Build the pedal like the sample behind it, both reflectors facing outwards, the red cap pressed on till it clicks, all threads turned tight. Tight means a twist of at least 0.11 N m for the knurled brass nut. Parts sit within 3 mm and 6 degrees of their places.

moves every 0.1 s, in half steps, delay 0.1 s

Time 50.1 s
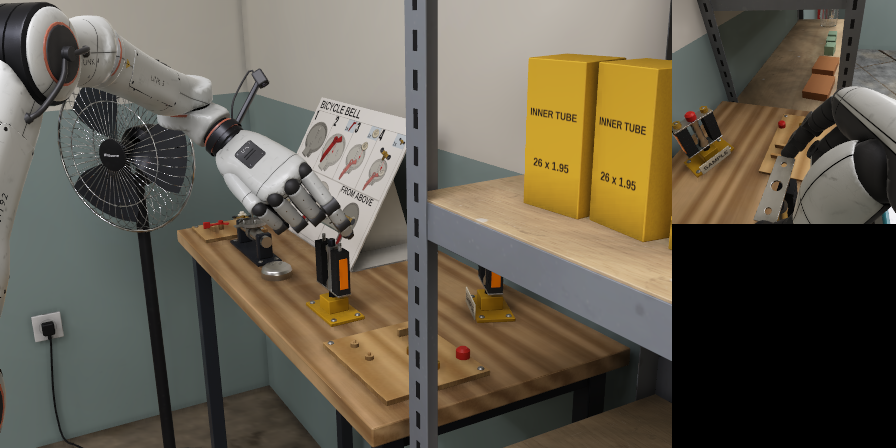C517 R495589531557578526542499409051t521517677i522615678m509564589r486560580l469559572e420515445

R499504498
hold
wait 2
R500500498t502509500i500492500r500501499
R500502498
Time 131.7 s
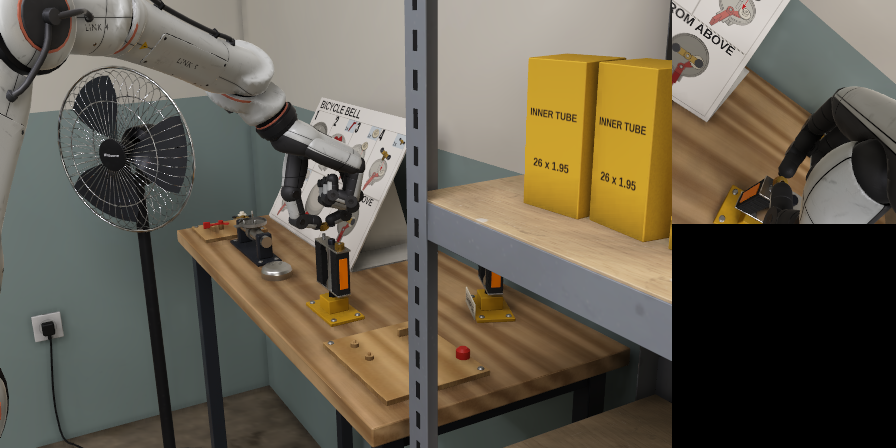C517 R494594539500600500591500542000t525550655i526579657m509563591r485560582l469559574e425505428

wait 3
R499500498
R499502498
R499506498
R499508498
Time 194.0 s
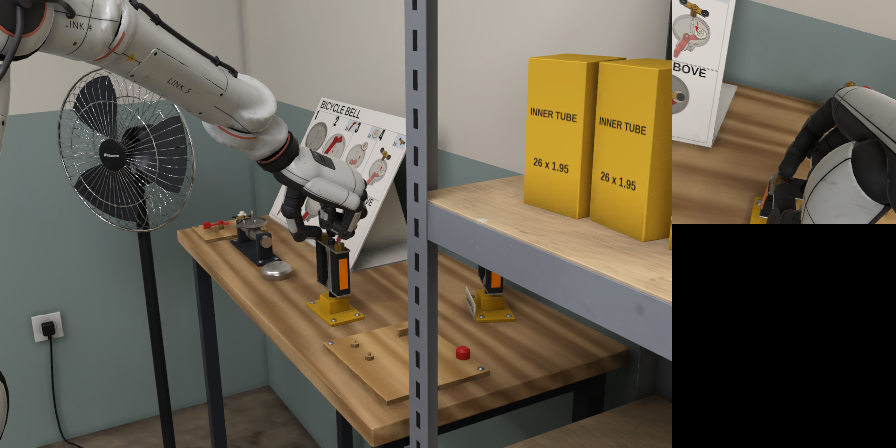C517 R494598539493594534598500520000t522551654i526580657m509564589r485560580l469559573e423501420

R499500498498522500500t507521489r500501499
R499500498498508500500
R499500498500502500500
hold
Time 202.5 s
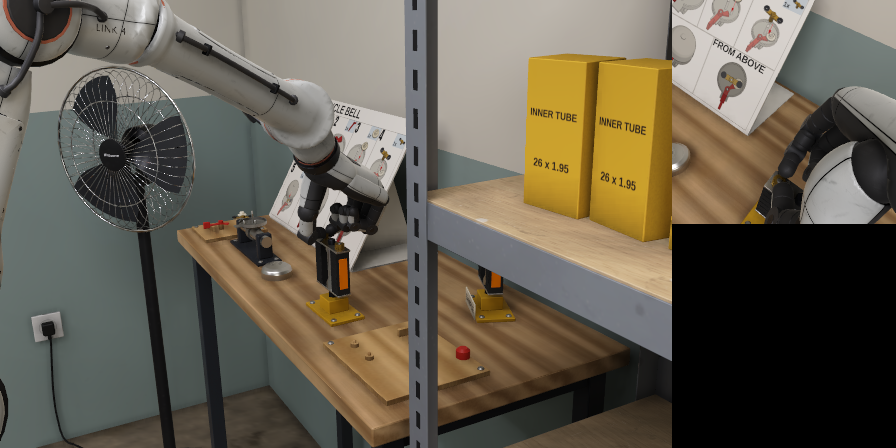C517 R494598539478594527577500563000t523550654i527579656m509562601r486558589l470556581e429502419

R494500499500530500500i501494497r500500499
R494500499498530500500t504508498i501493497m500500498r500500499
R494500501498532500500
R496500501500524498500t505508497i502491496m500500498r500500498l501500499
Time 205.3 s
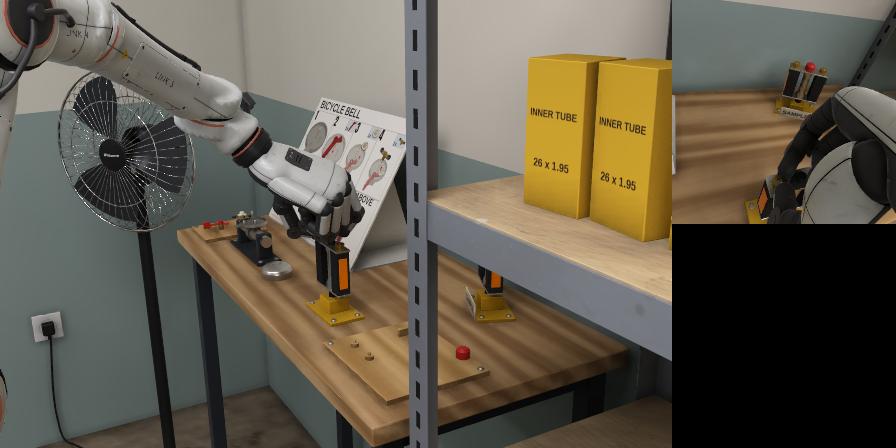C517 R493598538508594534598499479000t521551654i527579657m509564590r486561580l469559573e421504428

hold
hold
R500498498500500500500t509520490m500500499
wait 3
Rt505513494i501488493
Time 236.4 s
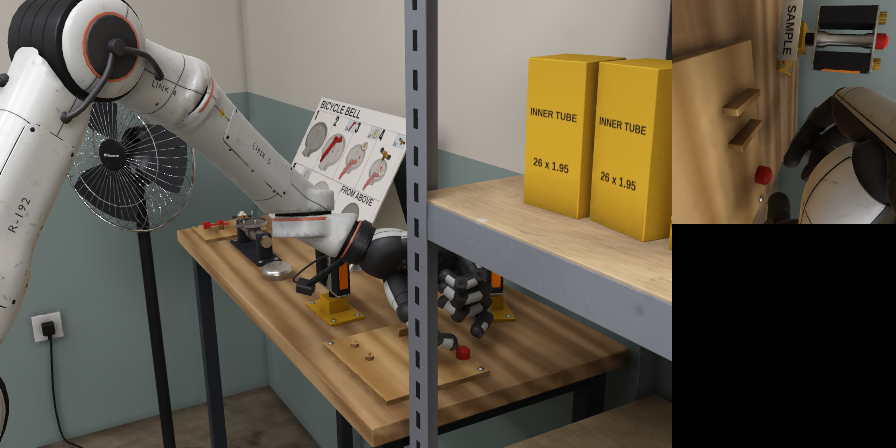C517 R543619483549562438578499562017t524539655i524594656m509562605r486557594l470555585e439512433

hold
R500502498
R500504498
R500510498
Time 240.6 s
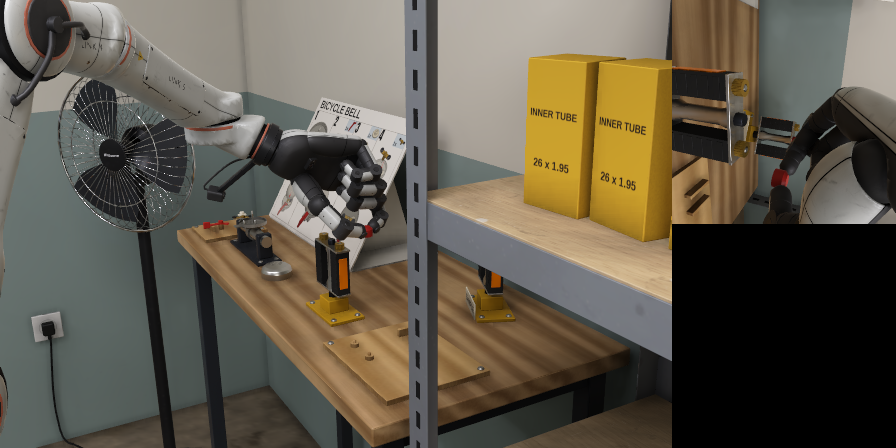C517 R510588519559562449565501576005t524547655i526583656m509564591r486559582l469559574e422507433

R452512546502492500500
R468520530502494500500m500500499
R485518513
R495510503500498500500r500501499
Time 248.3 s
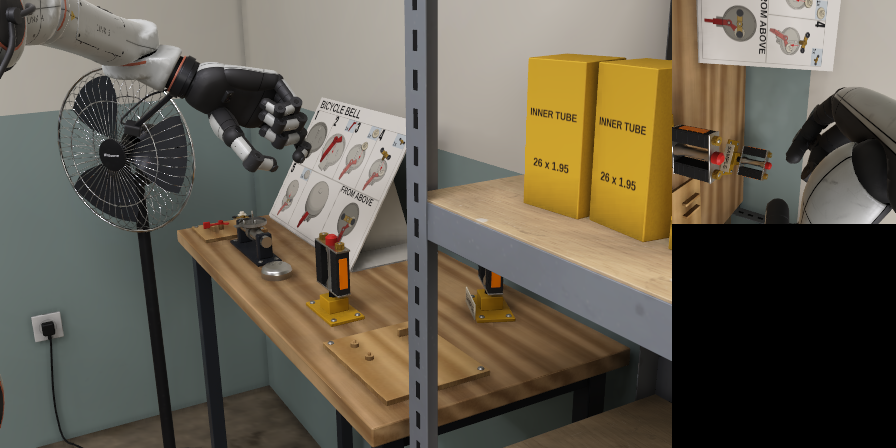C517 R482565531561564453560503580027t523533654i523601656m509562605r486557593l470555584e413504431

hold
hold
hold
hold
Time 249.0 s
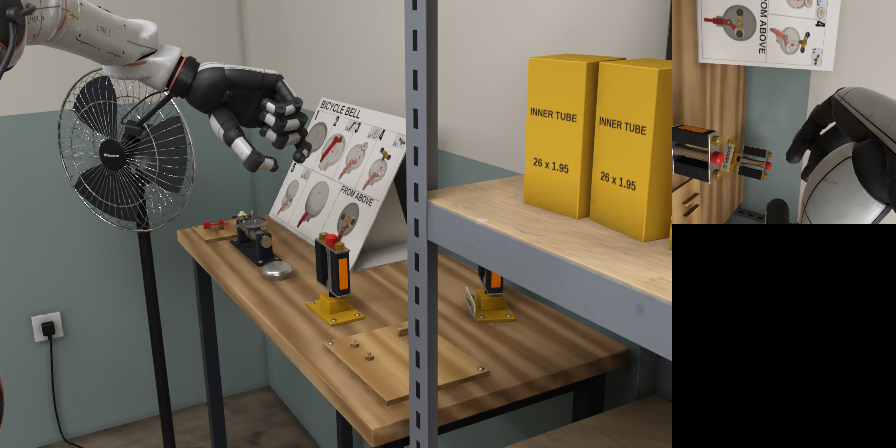C517 R482565531561563453560503580027t523533654i523601656m509562605r486557593l470555584e413504431

done
